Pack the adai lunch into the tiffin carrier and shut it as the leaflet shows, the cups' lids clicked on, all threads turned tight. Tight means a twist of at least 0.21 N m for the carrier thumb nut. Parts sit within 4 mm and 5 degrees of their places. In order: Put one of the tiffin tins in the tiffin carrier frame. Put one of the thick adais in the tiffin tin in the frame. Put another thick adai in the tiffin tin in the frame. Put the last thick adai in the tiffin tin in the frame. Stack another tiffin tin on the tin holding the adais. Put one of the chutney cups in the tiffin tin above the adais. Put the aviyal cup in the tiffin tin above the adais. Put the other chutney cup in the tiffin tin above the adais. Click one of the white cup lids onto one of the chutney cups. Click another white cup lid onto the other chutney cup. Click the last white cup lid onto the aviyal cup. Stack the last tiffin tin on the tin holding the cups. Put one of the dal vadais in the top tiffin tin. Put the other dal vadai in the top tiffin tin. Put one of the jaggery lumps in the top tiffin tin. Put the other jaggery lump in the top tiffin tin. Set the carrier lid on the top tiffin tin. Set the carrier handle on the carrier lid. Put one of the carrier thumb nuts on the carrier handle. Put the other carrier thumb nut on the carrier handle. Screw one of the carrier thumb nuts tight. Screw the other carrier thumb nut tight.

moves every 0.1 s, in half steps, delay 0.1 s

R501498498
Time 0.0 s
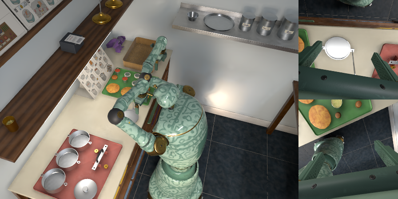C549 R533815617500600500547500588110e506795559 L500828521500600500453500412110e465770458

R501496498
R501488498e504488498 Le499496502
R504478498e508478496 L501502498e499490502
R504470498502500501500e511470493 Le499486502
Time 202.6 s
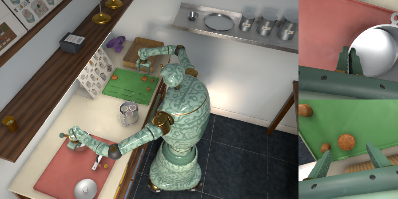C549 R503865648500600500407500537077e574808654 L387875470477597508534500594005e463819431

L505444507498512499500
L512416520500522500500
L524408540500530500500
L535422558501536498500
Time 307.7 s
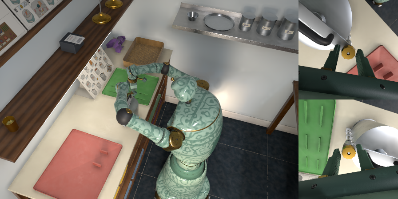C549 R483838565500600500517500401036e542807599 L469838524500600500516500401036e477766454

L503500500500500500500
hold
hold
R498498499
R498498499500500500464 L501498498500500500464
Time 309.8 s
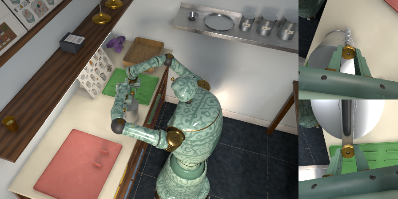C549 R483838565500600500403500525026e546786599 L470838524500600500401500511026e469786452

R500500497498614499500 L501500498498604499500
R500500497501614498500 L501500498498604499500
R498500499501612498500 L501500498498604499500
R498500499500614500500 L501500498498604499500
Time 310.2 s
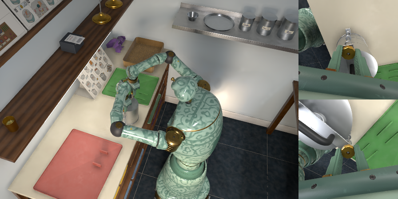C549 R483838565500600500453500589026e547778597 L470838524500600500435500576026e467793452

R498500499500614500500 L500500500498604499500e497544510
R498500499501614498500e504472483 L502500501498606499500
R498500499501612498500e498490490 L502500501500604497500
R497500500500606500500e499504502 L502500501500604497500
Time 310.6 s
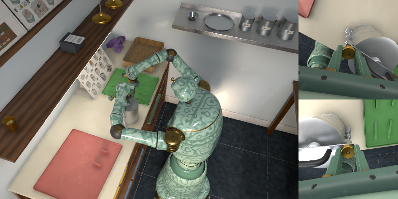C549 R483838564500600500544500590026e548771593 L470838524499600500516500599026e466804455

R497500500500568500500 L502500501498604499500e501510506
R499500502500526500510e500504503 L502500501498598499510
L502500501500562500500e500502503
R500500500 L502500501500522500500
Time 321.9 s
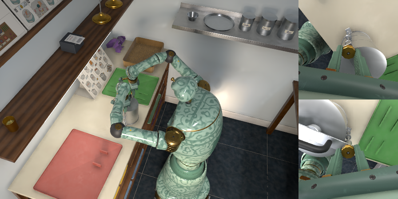C549 R483838565500600500483500599027e548775595 L470838524500600500460500592026e466797453

R500500500500614500500e499484489 L500500500498604499500
R500500500500614500500e500496497 L500500500498604499500
R500500500500588500500e500506503 L500500500500604500500e501514506
R501500498500542500500 L500500503500604500500e500502503
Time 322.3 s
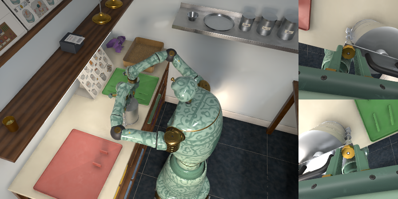C549 R483838565500600500562500578026e548771593 L470838524500600500535500594026e466805455

R501500498500512500510 L500500503500582500510
L500500503500540500500
R500498500
L503500500500500500500
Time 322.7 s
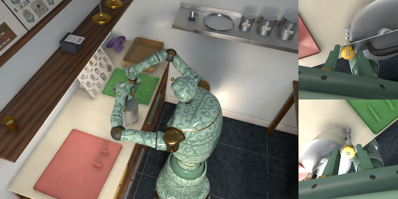C549 R483838565500600500576500565036e548771593 L469838524500600500579500561036e466807456

R501498498500474500500 L504500498500478500500
R500498500500430500500 L503498500500436500500
R502498501500398500500 L500498500500406500500
R503500500499388502500 L500498500500396500500
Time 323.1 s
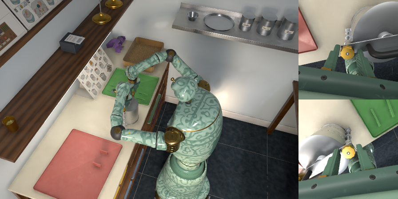C549 R483838564500600500559500581036e548774594 L470839524500600500565500576036e466804455

R501500498499388502500 L500498497502396501500
R500498500500388500500 L501498498502396501500
R500498500500386500500 L501498498502396501500
R500500500500386500500 L500498500500398500500
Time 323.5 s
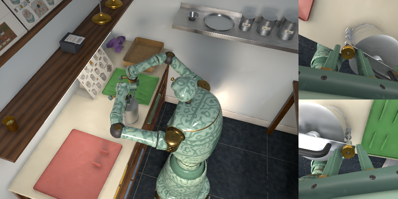C549 R483838565500600500480500598036e547782598 L470839524500600500494500600036e467796453

R501500498500388503500 L500498500500398500500
R501500498500388503500 L501498498502396501500
R503498500500388500500 L501498498502396501500
R500498500500386500500 L501498498500396500500
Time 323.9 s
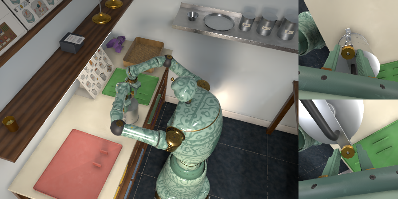C549 R483838564500600500414500551036e545791600 L470839524500600500427500568036e468787452

R500500500500386500500 L500498500500396500500
R501500498500388503500 L500496500502396501500
R501498498500388503500 L501496498502396501500
R501498498502388501500 L501498498500398500500
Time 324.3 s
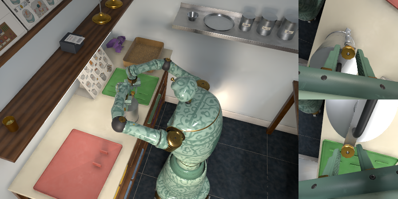C549 R483838565500600500404500471036e544799600 L470839524500600500400500498036e471779452

R501500498500386500500 L501498498500396500500
R500500500500386500500 L500498500502396501500
R502500501499388502500e497514497 L500498500502398501500
R503500500499386502500e502500501 L501498498502396501500
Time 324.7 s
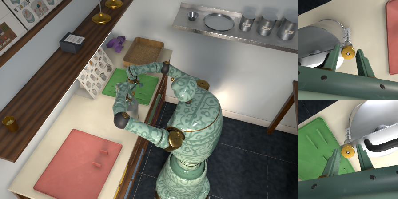C549 R483838565500600500467500406036e542806599 L470839524500600500436500423036e475770454

R503498500500412503500 L501498498502396501500e512480505
R501498498502456501500 L501498498502396501500e501498498
L500500500500420500500e497506497
L500498500500460500500
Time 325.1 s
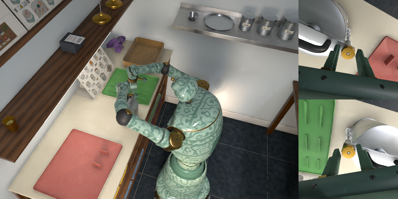C549 R483838564500600500517500402036e542807598 L470839524500600500506500400036e477767454

hold
hold
hold
R500500500500500500464 L501500498500500500464
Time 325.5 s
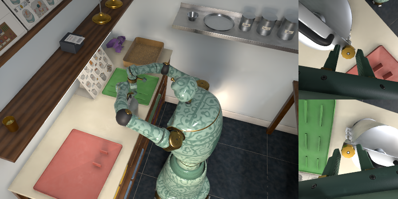C549 R483838564500600500517500401036e542807598 L470838524500600500516500401036e477767454

hold
hold
hold
R502498501500526500500 L503498500500524500500
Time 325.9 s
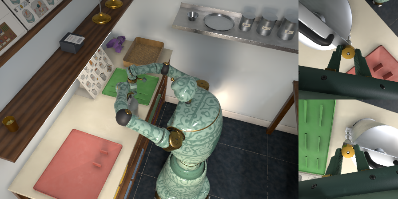C549 R483838564500600500517500401027e542807598 L470839524500600500516500401027e477767454

R502498501500570500500 L503498500500564500500
R503498500500602500500 L503498500500594497500
R503500500501612498500 L503498500500604497500
R503500500500614497500 L503498500498604499500
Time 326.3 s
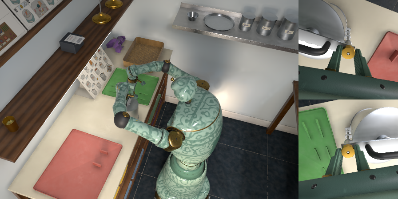C549 R483838565500600500465500406027e543803600 L470838524500600500467500406027e474772453

R501500498500614497500 L503500500500604500500
R501500498501614498500 L503500500498604499500
R501500498501614498500 L503500500498604499500
R501500498501614498500 L503500500498604499500
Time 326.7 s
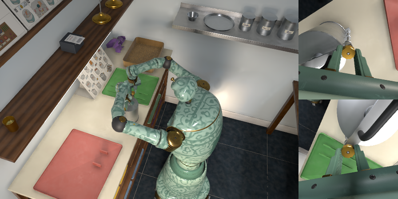C549 R483838565500600500403500474027e545791600 L470838524500600500407500464027e470782452

R501500498501612498500 L503500500498602499500
R501500498501612498500 L503500500500604497500
R501500498501614498500 L503500500500606497500
R500500497501614498500 L501500498500604497500
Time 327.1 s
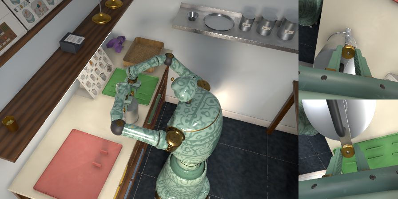C549 R483838565500600500415500553027e547783599 L470838524500600500408500538027e468790452

R500500497500614500500 L501500498498604499500
R500500497500612500500 L503500500498604499500
R498500499500612500500 L503500500498604499500
R500500500500612500500 L503500500500604497500
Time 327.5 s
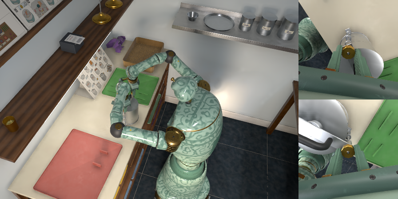C549 R483838565500600500472500596027e547777596 L470838524500600500451500587027e467795453

R500500500500614500500 L503500500500604497500e498544512
R500500500501612498500e500478484 L502500501498604499500
R500500500501614498500e499494494 L502500501498604499500e501528508
R500500500500590500500e499502502 L502500501498604499500e501512506
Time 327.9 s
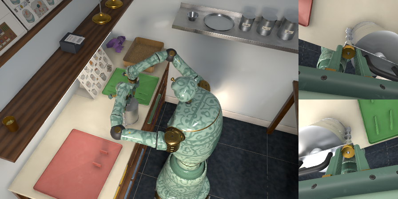C549 R483838564500600500562500579027e548770593 L470838524500600500535500594027e466805455

R500500500500544500500 L502500501500604500500e500504500
R500500500500512500510 L502500501500582500510e500496500
L502500501500540500509
L502500501500510500500
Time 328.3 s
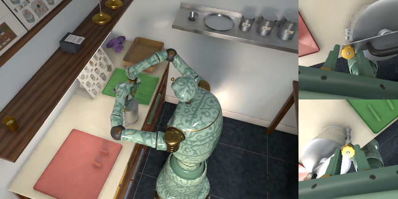C549 R483838565500600500576500565037e548771593 L470838524500600500579500561036e466805455

hold
R501498498500474500500 L501498498500476500500
R501498498500430500500 L501498498500430500500
R500498500499398502500 L500498500500398500500
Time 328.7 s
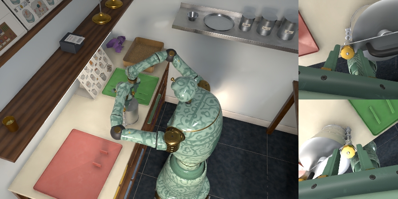C549 R483838564501600500559500581037e548773594 L470838524500600500564500577036e466803455

R500498500500388503500 L500498500502388501500
R502500501502386501500 L501498498502388501500
R501500498500386500500 L501498498502388501500
R501498498500386500500 L500498500500386500500
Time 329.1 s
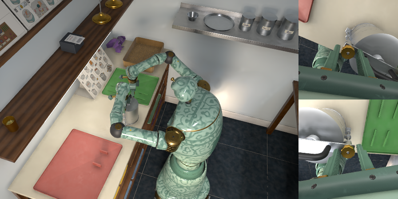C549 R483838564500600500480500598037e547782598 L470838524500600500487500599036e467793453

R500498500499388502500 L500498500500388500500
R502500501499386502500 L501498498502386501500
R500500500500386500500 L501498498502386501500
R501500498502386501500 L501498498500388500500
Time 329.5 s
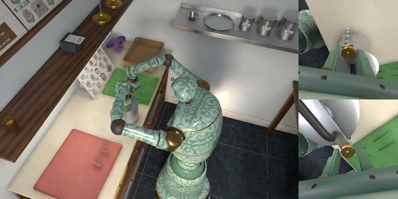C549 R483838565500600500420500560037e546788600 L470839524500600500424500565036e468787452

R501498498500388503500 L501498498500388500500
R503500500499388502500 L500498500500388500500
R501500498500388500500 L500498500502388501500
R501500498502388501500 L500498500502412501500
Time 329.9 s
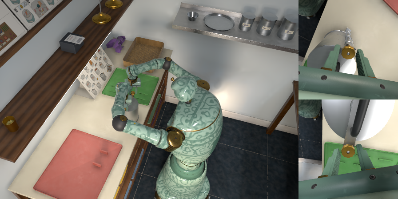C549 R483838565500600499402500481037e544796600 L470839524500600500401500488036e471778452

R501498498500388503500 L501498498500456500500
R500498500499388502500 L501498498
R500500500500388500500
R501500498502386501500e494518495
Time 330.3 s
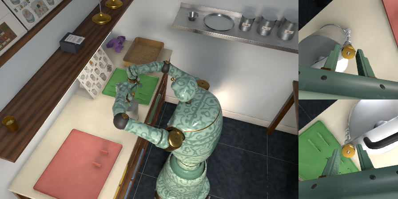C549 R483838565500600499448500414037e543804599 L470838524500600500409500459036e473774453

R501500498502388501500e498504499
R502498501500412500500e502496501
R500498500500456500500
hold
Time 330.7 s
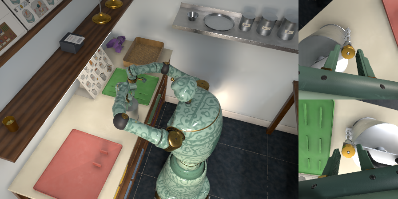C549 R483838565501600500515500401037e542806599 L470838524500600500409500459036e473774453

R501500498
hold
R503498500500500500464 L501498498500500500464
hold
hold
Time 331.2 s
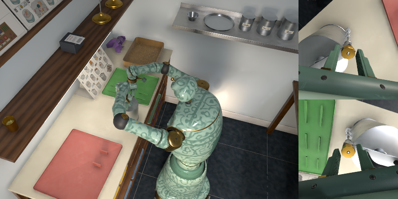C549 R483838564500600500517500401027e542806599 L470838524500600500409500459027e473774453

hold
R500498500500526500500 L500498500500520500500
R500498500500568500500 L500498500500558500500
R500498500500598500500 L500498500500584500500
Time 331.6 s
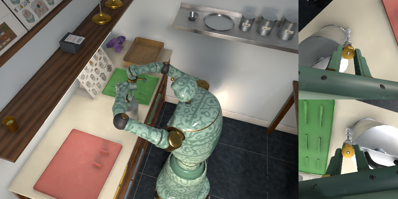C549 R483838564500600500504500400027e543804599 L470838524500600500405500469026e472776452

R500498500500608500500 L502498501500592500500
R500500500501610498500 L503500500500592500500
R501500498501610498500 L503500500500594500500
R501500498500610500500 L503500500498594499500
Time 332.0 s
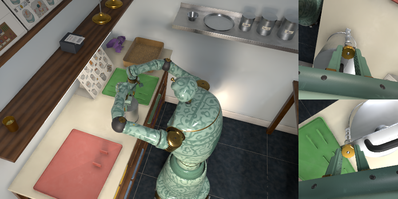C549 R483838565500600500439500420027e544797600 L470838524500600500404500527026e470782452

R501500498500612500500 L503500500498594499500
R501500498501612498500 L503500500500596497500
R501500498500612497500 L503500500500596497500
R500498500500610500500 L503500500500576500500
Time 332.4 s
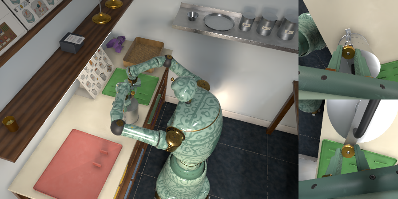C549 R483838565500600500400500499026e546787599 L470838524500600500449500586026e467791452

R500498500500610500500 L502500501500540500500
R500498500501610498500 L500500500500512500500
R500498500501612498500
R500498500500614500500
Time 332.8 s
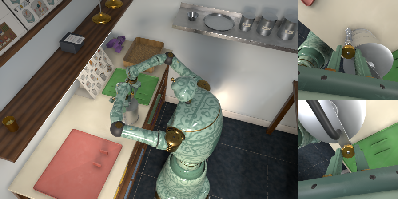C549 R483838565500600500423500563026e547781598 L470838524500600500472500596027e467792453

R500498500500612500500
R500498500500588500509
R500498500500546500500
hold
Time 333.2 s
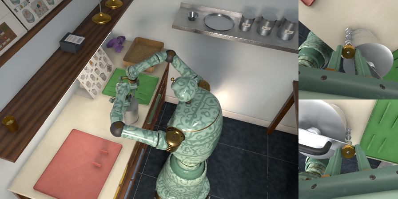C549 R483838565500600500491500600036e548774595 L470838524500600500473500596027e467792453

L500500500
R501500498500478500500
R501500498500440500500
R500500500500410500500
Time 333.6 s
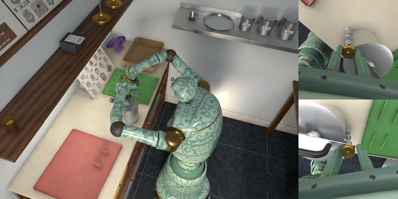C549 R483838564500600500487500599036e548774595 L470838524500600500473500596027e467792453

R500498500500402500500
R502498501500424500500
R500500500500462500500
hold
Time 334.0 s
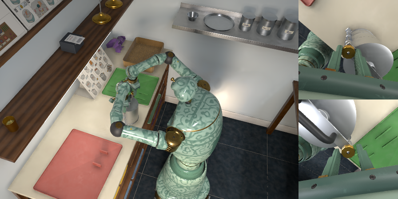C549 R483838565500600500431500573036e547781598 L470838524500600500473500596027e467792452

R501500498
hold
hold
R503502500
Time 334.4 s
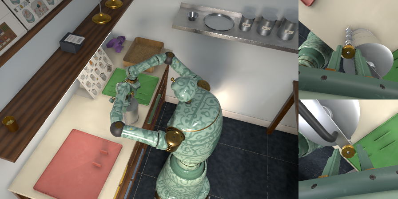C549 R483838564500600500428500569036e547782598 L470838524500600500473500596027e467792453

R506506499500500500464
hold
hold
hold
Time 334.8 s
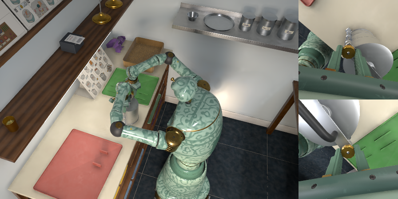C549 R484839565500600500428500569027e547782598 L470838524500600500473500596027e467792453

R503500497500506500500 L500500500500506500500
R503500497500534500500e502482494 L500500500500536500500
R503500497498566499500 L501500498500568500500
R503500497498582499500 L503500500500584500500
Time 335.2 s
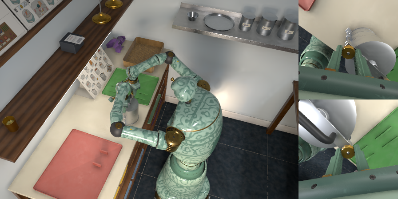C549 R483839565500600500445500584027e547779597 L470838524500600500497500600027e467795453

R501500498500590500500 L503500500500586500500
R501500498500590500500 L503500500498590499500
R503500500500582500500 L503500500498584499500
R503498500500552500500 L502500501501552498500
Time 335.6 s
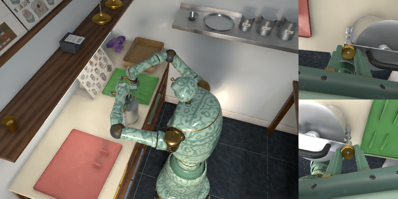C549 R484839564500600500499500600026e548775595 L470838524500600499549501587027e466799454

L502500501503520500500
R500498500 L502500501500504500500
hold
hold
R500498500500502500512 L502500501500500500512
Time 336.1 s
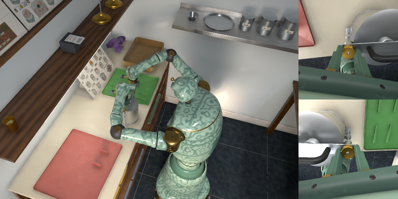C549 R484839564500600500513500599026e548772594 L469838524500600500562500578026e466802454

hold
hold
hold
R501494498 L501494498
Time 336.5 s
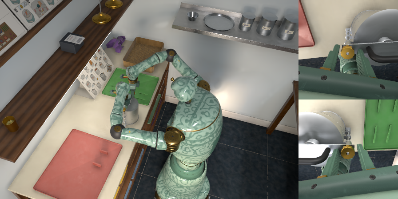C549 R484839565500600500514500599038e548772594 L470838524500600500562500578038e466802454

R501466498 L501466498
R504436501 L503436497
R521422509e530458499 L509422479
R540430520500500500522e542456509 L516430459500500500522
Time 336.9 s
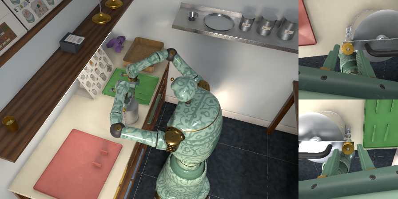C549 R484830565500600500514500599038e552767593 L470830524500600500562500578038e467793453

R563468531 L525466435
R578504541 L529502418
R576522539 L528522419
R564522532 L525522432
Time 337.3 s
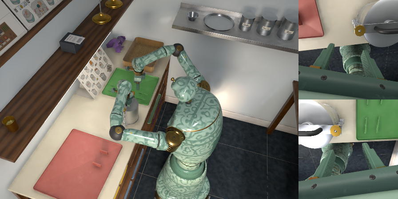C549 R498825572499600500514500599060e565764603 L475825509499600500562500578060e467791438

R539514519 L517512460
L508504484
hold
R500500500
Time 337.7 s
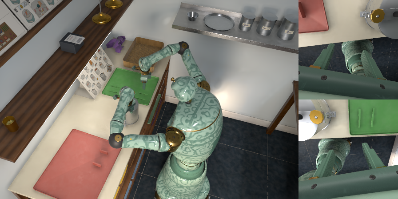C549 R504828575500600500513500599060e569765606 L477827502500600500562500578060e467792434

hold
hold
hold
L500500500
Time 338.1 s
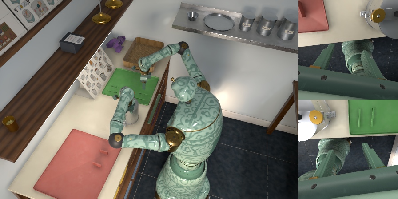C549 R504828575500600500514500599060e569765606 L477827502500600500562500578060e467792434

hold
hold
hold
hold
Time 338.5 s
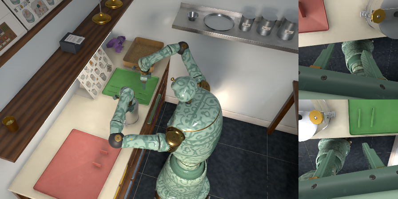C549 R504828575500600500514500599060e569765606 L477827502500600500562500578060e467792434

done
